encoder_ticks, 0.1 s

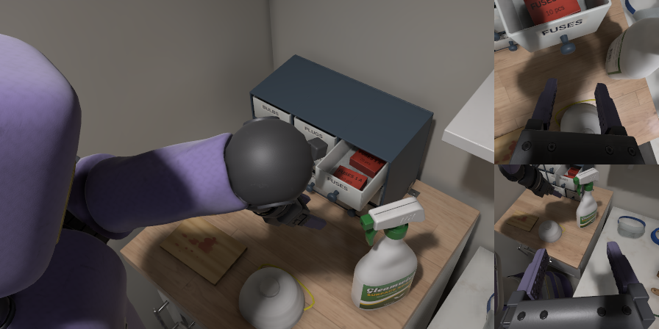R joints 40 57 -10 134 -75 70 -15, 293 -84 382, 28 84 -47, 96 -28 7, 68. L joints 117 -13 146 135 157 56 -132, 319 284 169, 58 21 -79, 34 -94 0, 44. Torso joints 497. Camera 250 -169 822, -3 66 -75, 99 -6 -10
2507,2699,1939,3570,1194,2845,1877,68,3381,1899,3713,3583,3829,2681,541,44,497

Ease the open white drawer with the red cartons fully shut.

2507,2699,1938,3570,1194,2845,1877,68,3380,1903,3710,3576,3823,2677,543,44,497
